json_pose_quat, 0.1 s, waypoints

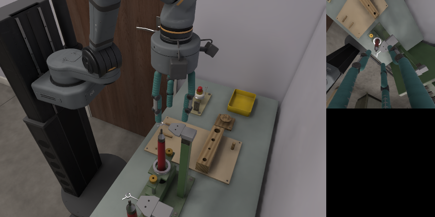R 515 -157 384, -1 -5 -100, 100 -8 -1, 60. Base. Camera 654 -574 805, -26 68 -68, 93 36 0
{"arm": {"position": [0.515, -0.157, 0.384], "rotation": [0.014, 0.736, 0.677, -0.020], "gripper": 0.060}, "base": [0.000, 0.000, 0.000]}

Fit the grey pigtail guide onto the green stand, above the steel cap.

{"done": true}
